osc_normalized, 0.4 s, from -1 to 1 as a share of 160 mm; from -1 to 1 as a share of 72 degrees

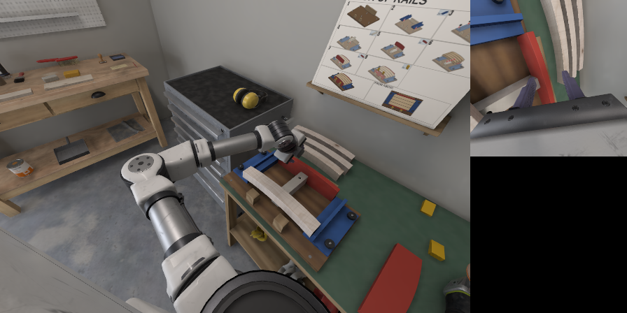R 813 2 163, 58 -31 -76, 67 -36 65, 52. Base. Head 22 45. Camera 247 30 662, 66 27 -71, 37 -93 0

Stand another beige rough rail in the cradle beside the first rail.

[0.000, 0.000, 0.000, 0.000, 0.000, 0.000, 0.05, 0.222, 0.037, 0.000, 0.000, 0.000]
